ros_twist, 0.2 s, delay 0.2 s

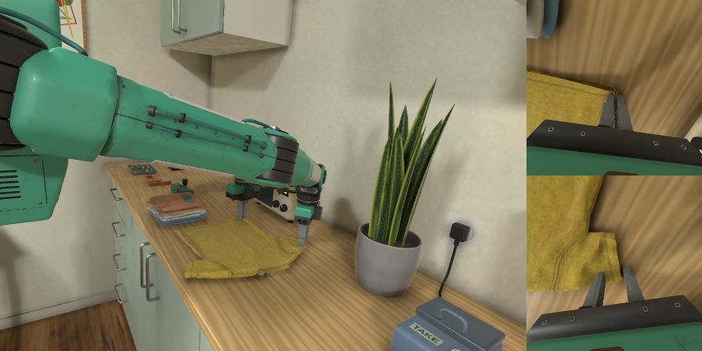R 755 11 14, 0 0 -100, 80 60 0, 31. L 660 234 21, 0 0 -100, 100 9 0, 3. Camera 135 -647 436, 55 80 -25, 83 -55 8

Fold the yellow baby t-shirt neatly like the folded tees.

right_twist: {linear: {x: 0.000, y: 0.002, z: 0.000}, angular: {x: -0.01, y: 0.01, z: 0.00}}
right_gripper: {position: 0.023}
left_twist: {linear: {x: 0.000, y: 0.000, z: 0.000}, angular: {x: 0.00, y: 0.00, z: 0.00}}
left_gripper: {position: 0.000}
